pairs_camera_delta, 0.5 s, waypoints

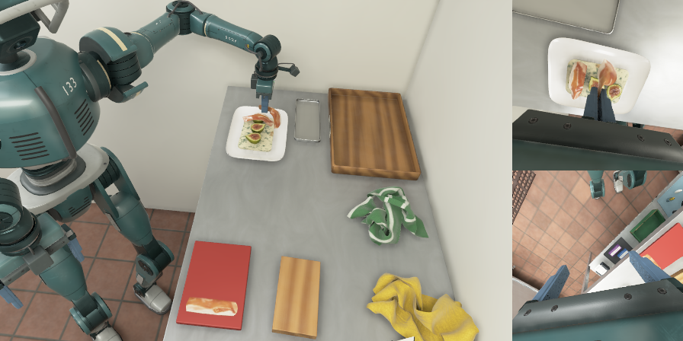R -375 192 712, -3 69 73, 64 -54 54, 110. L 28 -201 1268, -2 69 72, -13 71 -69, 4. Base. Camera 902, 3 -69 -73

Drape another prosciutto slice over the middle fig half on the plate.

R: position x=-1 y=+0 z=+0 | L: position x=-38 y=+30 z=+36 rotation rx=-0.2 ry=-5.9 rz=-5.7 grip=-2
